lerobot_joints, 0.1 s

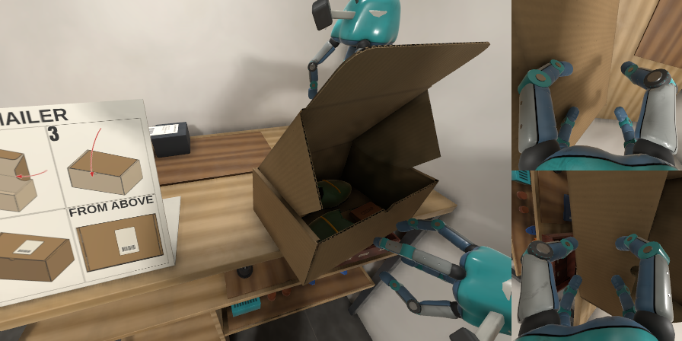R joints 14 44 -52 115 26 -27 57, 391 -98 881, 52 69 -51, 78 -14 61, 65, tips 0 -39 123, 39 0 123, 0 39 123, -40 0 123. L joints 90 20 -74 65 -94 92 160, 525 37 1067, 5 8 -100, -14 99 7, 81, tips 0 47 124, 47 0 123, 0 -47 124, -47 0 123. Torso joints 544. Base. Head 24 36. Camera 156 35 1154, 74 33 -59, 41 -91 0
{"right_j1.pos": 14.2, "right_j2.pos": 43.8, "right_j3.pos": -52.2, "right_j4.pos": 114.7, "right_j5.pos": 26.3, "right_j6.pos": -27.0, "right_j7.pos": 57.0, "right_grip.pos": 52, "right_thumb_x.pos": 0.0, "right_thumb_y.pos": -39.4, "right_thumb_z.pos": 123.1, "right_index_x.pos": 39.4, "right_index_y.pos": 0.0, "right_index_z.pos": 123.3, "right_middle_x.pos": 0.0, "right_middle_y.pos": 39.3, "right_middle_z.pos": 122.8, "right_ring_x.pos": -39.8, "right_ring_y.pos": 0.0, "right_ring_z.pos": 123.3, "left_j1.pos": 89.9, "left_j2.pos": 20.1, "left_j3.pos": -73.8, "left_j4.pos": 65.3, "left_j5.pos": -93.9, "left_j6.pos": 91.8, "left_j7.pos": 160.5, "left_grip.pos": 64, "left_thumb_x.pos": 0.0, "left_thumb_y.pos": 47.4, "left_thumb_z.pos": 123.7, "left_index_x.pos": 46.8, "left_index_y.pos": 0.0, "left_index_z.pos": 123.2, "left_middle_x.pos": 0.0, "left_middle_y.pos": -46.7, "left_middle_z.pos": 123.5, "left_ring_x.pos": -46.6, "left_ring_y.pos": 0.0, "left_ring_z.pos": 123.4, "t1.pos": 543.9, "forward.pos": 0.0, "left.pos": 0.0, "turn_left.pos": 0.0, "pan.pos": 23.9, "tilt.pos": 36.0}

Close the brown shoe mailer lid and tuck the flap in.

{"right_j1.pos": 12.6, "right_j2.pos": 39.6, "right_j3.pos": -52.7, "right_j4.pos": 112.6, "right_j5.pos": 23.0, "right_j6.pos": -27.6, "right_j7.pos": 56.4, "right_grip.pos": 52, "right_thumb_x.pos": 0.0, "right_thumb_y.pos": -39.6, "right_thumb_z.pos": 123.1, "right_index_x.pos": 40.2, "right_index_y.pos": 0.0, "right_index_z.pos": 123.3, "right_middle_x.pos": 0.0, "right_middle_y.pos": 40.3, "right_middle_z.pos": 122.8, "right_ring_x.pos": -40.4, "right_ring_y.pos": 0.0, "right_ring_z.pos": 122.7, "left_j1.pos": 89.9, "left_j2.pos": 20.1, "left_j3.pos": -73.8, "left_j4.pos": 65.4, "left_j5.pos": -93.9, "left_j6.pos": 91.7, "left_j7.pos": 160.5, "left_grip.pos": 64, "left_thumb_x.pos": 0.0, "left_thumb_y.pos": 47.4, "left_thumb_z.pos": 123.6, "left_index_x.pos": 48.0, "left_index_y.pos": 0.0, "left_index_z.pos": 123.3, "left_middle_x.pos": 0.0, "left_middle_y.pos": -47.0, "left_middle_z.pos": 123.8, "left_ring_x.pos": -46.9, "left_ring_y.pos": 0.0, "left_ring_z.pos": 123.4, "t1.pos": 543.9, "forward.pos": -0.1, "left.pos": 0.0, "turn_left.pos": 0.0, "pan.pos": 23.9, "tilt.pos": 36.0}
